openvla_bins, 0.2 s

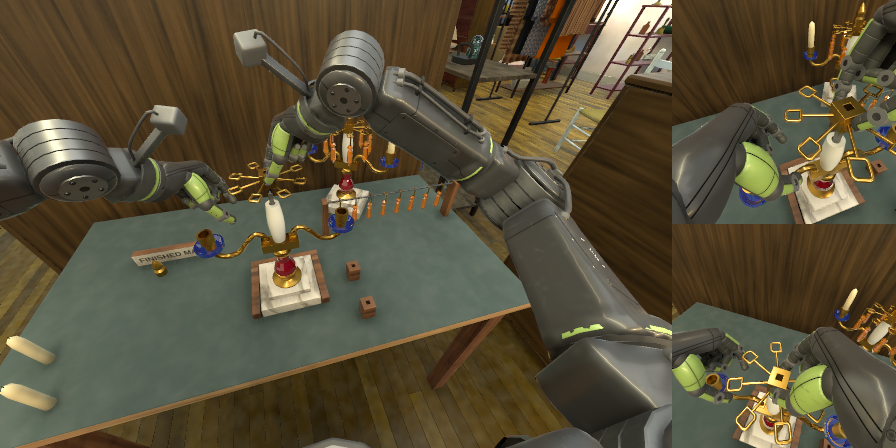R -117 -89 441, -48 73 49, -25 -65 72, 10, tips 15 30 125, 15 66 126, 7 45 63, -10 43 56, -22 42 51. L -193 -30 468, 48 56 68, 26 65 -72, 26, tips 15 -18 124, 15 -75 125, 6 -43 74, -10 -40 66, -21 -39 59. Base. Head -15 42. Camera 569, 0 -74 -67

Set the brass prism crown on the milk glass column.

128 131 131 128 128 128 0 128 128 128 128 128 128 128 128 128 128 128 128 128 128 128 128 128 128 128 128 128 69 128 128 128 128 128 128 128 128 128 128 128 128 128 128 128 128 128 128 128 128
